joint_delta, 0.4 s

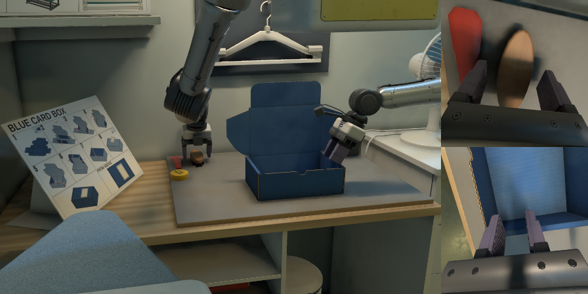R joints 4 46 -67 125 26 -55 -12, 198 -108 114, 8 46 -88, 99 -16 0, 31. L joints 28 13 -33 60 22 -64 13, 579 197 48, 26 -4 -97, -15 -99 0, 74. Torso joints 540. Base. Camera -768 541 479, 91 -29 -28, -31 -95 -2

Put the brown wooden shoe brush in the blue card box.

R499498499493497503499500 L502496500486499511497500 B500500500
